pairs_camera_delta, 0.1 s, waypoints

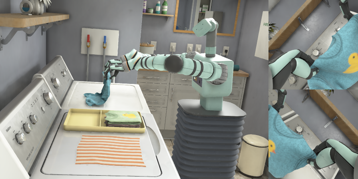R -172 -113 1864, -51 85 14, -84 -45 -30, 0, tips 13 33 104, 17 46 105, 3 45 104. L -154 -63 1683, -52 82 22, 85 51 12, 0, tips 14 -36 102, 18 -49 105, 4 -48 104. Base. Camera 529, 8 -96 -26

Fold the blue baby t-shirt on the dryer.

R: position x=-14 y=-1 z=-4 rotation rx=-0.2 ry=+0.0 rz=+0.2 thumb thumb_x=+1 thumb_y=+13 thumb_z=-5 index index_x=-1 index_y=-11 index_z=-4 middle middle_x=+0 middle_y=-3 middle_z=-2 | L: position x=-14 y=-1 z=-4 rotation rx=+0.3 ry=+0.5 rz=+0.2 thumb thumb_x=+0 thumb_y=-8 thumb_z=-3 index index_x=+0 index_y=+8 index_z=-4 middle middle_x=+0 middle_y=+2 middle_z=-1 | base forward=-14 left=-2 turn_left=+0.0
